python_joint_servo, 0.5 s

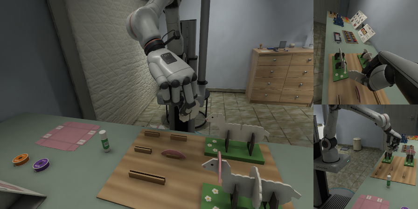R joints 1 12 101 25 61 -82, 621 129 202, -9 10 -99, 70 72 1, 0, tips 21 56 176, 34 75 179, 9 76 177, -14 60 80, -31 60 72. Torso joints 431. Base. Camera 1086 197 442, -85 -29 -43, -29 95 -7
arm.servo_j([0.015, 0.209, 1.759, 0.435, 1.059, -1.434])
arm.gripper.move(0.000)
arm.move_thumb(0.021, 0.056, 0.176)
arm.move_index(0.034, 0.075, 0.179)
arm.move_middle(0.009, 0.076, 0.177)
arm.move_ring(-0.014, 0.060, 0.080)
arm.move_little(-0.031, 0.060, 0.072)
torso.move(0.431)
base.move(0.000, 0.000, 0.000)

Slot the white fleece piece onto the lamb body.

arm.servo_j([-0.168, 0.370, 1.467, 0.322, 1.417, -1.713])
arm.move_thumb(0.024, 0.082, 0.166)
arm.move_index(0.031, 0.059, 0.173)
arm.move_middle(0.008, 0.064, 0.171)
arm.move_ring(-0.014, 0.060, 0.079)
arm.move_little(-0.030, 0.059, 0.072)
